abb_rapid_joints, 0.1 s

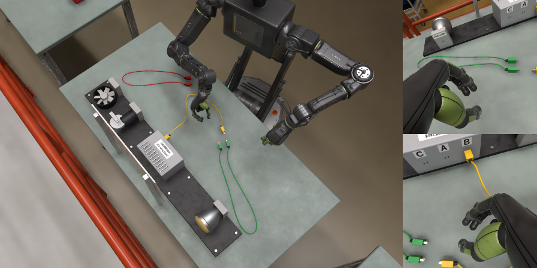R joints 51 14 -59 105 30 -101 130, 487 26 107, 13 59 -80, 58 -70 -42, 23, tips 15 28 124, 24 66 125, 6 66 125, -10 40 66, -22 39 60. L joints 8 90 -15 117 89 -43 26, 422 332 158, -5 -32 -95, -99 12 1, 25, tips 15 -27 124, 23 -67 125, 6 -66 125, -10 -40 66, -21 -39 60. Torso joints 441. Base. Camera 1142 547 1787, -31 -26 -91, -58 81 -3
T_ROB_R: MoveAbsJ [51.0,13.8,-59.4,104.5,29.6,-101.1,130.0], vmax, fine, tool0;
T_ROB_R: g_MoveTo 22.8;
T_ROB_R: Set_thumb [15.1,27.9,124.3];
T_ROB_R: Set_index [24.1,65.6,125.4];
T_ROB_R: Set_middle [5.9,66.0,125.5];
T_ROB_R: Set_ring [-10.0,40.4,66.0];
T_ROB_R: Set_little [-21.6,39.4,59.6];
T_ROB_L: MoveAbsJ [7.8,89.7,-15.4,117.4,88.8,-42.9,25.6], vmax, fine, tool0;
T_ROB_L: g_MoveTo 24.8;
T_ROB_L: Set_thumb [15.0,-26.7,124.3];
T_ROB_L: Set_index [23.4,-66.5,125.3];
T_ROB_L: Set_middle [6.1,-66.5,125.3];
T_ROB_L: Set_ring [-9.9,-40.2,66.3];
T_ROB_L: Set_little [-20.9,-38.8,59.8];
Set_torso [441.1];
Set_base [0.0,0.0,0.0];

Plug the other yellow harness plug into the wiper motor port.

T_ROB_R: MoveAbsJ [58.9,10.1,-74.1,105.1,27.8,-104.3,131.4], vmax, fine, tool0;
T_ROB_R: g_MoveTo 22.7;
T_ROB_R: Set_thumb [14.7,27.6,124.3];
T_ROB_R: Set_index [23.5,66.1,125.5];
T_ROB_R: Set_ring [-10.0,40.3,65.5];
T_ROB_R: Set_little [-21.3,39.3,59.7];
T_ROB_L: g_MoveTo 24.5;
T_ROB_L: Set_thumb [14.7,-26.1,124.4];
T_ROB_L: Set_index [23.6,-66.1,125.5];
T_ROB_L: Set_middle [6.0,-66.5,125.2];
T_ROB_L: Set_ring [-10.3,-40.3,66.4];
T_ROB_L: Set_little [-21.3,-38.6,60.0];
